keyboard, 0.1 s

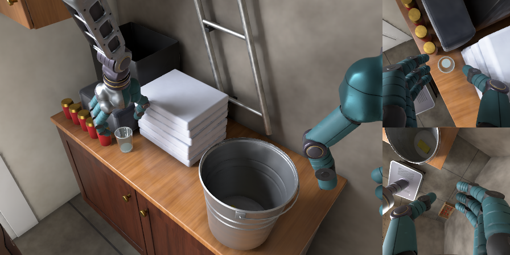R 272 403 328, 1 100 0, 97 -1 -25, 60, tips 0 -45 232, 37 42 234, 0 43 235, -37 43 234. L -269 764 932, -14 94 32, 92 0 40, 99, tips 0 65 232, 37 -62 235, 0 -62 234, -37 -63 235. Camera 934, 0 66 76, 100 0 0

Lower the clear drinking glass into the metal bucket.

L> d1 f8 s2 x7 thumb 0 -5 0 index 0 5 0 middle 0 5 0 ring 0 5 0
